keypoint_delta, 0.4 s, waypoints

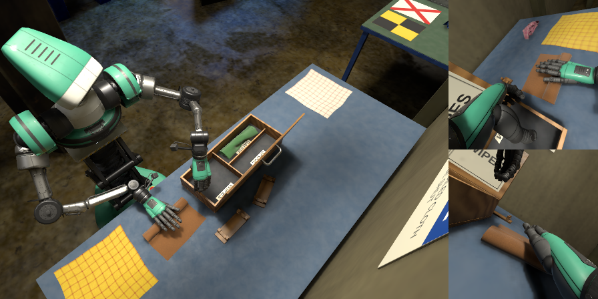R -216 1263 489, 49 83 -27, 59 -55 -59, 29, tips 56 104 74, 27 143 97, 4 153 102, -17 145 98, -39 122 86. L -105 1110 604, -18 97 13, -23 -17 96, 70, tips 15 -4 125, 21 -89 125, 4 -89 126, -13 -90 121, -28 -91 108. Base. Camera 2069, 2 82 57, 100 -2 0

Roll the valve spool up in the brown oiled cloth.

R467491528498503502503498497t500500500i500500500m500500500l499500500 L500500500501501496499499504t500500500i500500500m500500500r500500500l500500500 B500500500
